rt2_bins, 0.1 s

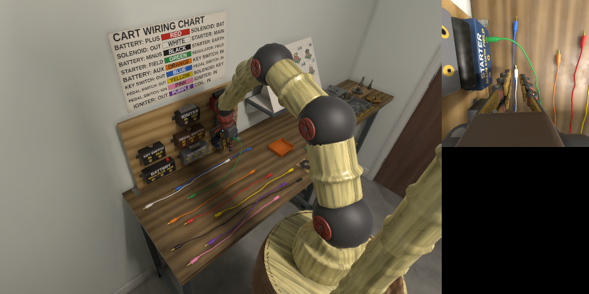R 624 -350 993, 5 -22 -97, -98 19 -9, 20. Camera 45 434 1833, 47 -59 -65, -78 -63 1

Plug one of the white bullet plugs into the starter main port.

0 129 129 121 128 128 128 211
